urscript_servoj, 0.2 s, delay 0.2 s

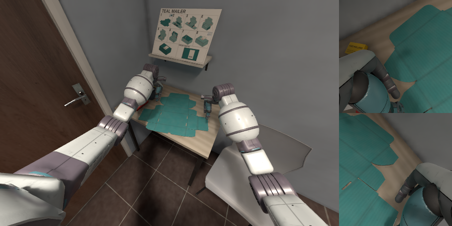R joints 68 12 -32 84 24 -88 19, 840 -51 857, -16 -2 -99, 97 21 -16, 35, tips 21 20 153, 22 96 154, 9 54 93. L joints 75 21 -17 63 24 -91 5, 896 346 862, -34 3 -94, -94 -3 34, 1, tips 22 -42 153, 24 -72 155, 8 -55 93. Torso joints 461. Base. Head 18 44. Camera 205 25 1423, 69 22 -69, 30 -95 0
servoj([1.1828, 0.2170, -0.5530, 1.4686, 0.4143, -1.5399, 0.3272]) # right
rq_move(180) # right
set_thumb([0.021, 0.020, 0.153]) # right
set_index([0.022, 0.096, 0.154]) # right
set_middle([0.009, 0.054, 0.093]) # right
servoj([1.3095, 0.3709, -0.2948, 1.0970, 0.4238, -1.5945, 0.0870]) # left
rq_move(253) # left
set_thumb([0.022, -0.042, 0.153]) # left
set_index([0.024, -0.072, 0.155]) # left
set_middle([0.008, -0.055, 0.093]) # left
set_torso([0.461])
set_base([0.000, 0.000, 0.0000])
set_head([0.3061, 0.7639])

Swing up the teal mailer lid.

servoj([1.2984, 0.1543, -0.6228, 1.2799, 0.4705, -1.4861, 0.3084]) # right
rq_move(179) # right
servoj([1.3778, 0.3272, -0.3191, 0.9075, 0.4017, -1.4939, 0.0505]) # left
rq_move(255) # left
set_thumb([0.022, -0.052, 0.151]) # left
set_index([0.025, -0.062, 0.152]) # left
set_middle([0.008, -0.054, 0.090]) # left
set_base([0.000, 0.000, 0.0001])
